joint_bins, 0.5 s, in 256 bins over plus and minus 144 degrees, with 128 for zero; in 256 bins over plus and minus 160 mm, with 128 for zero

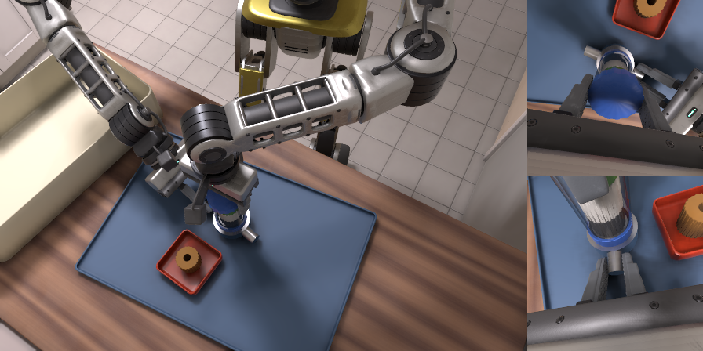R joints 75 45 -105 95 -74 19 -37, 489 -66 845, 29 71 -64, 92 -38 -1, 21. L joints 88 4 -91 64 -91 88 -135, 511 -15 939, 1 0 -100, -26 -97 0, 59. Torso joints 411. Base. Camera 749 144 1590, -41 -15 -90, -26 96 -4

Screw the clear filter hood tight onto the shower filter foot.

128 128 128 129 128 128 128 82 128 128 128 128 128 128 127 176 128 128 128 128
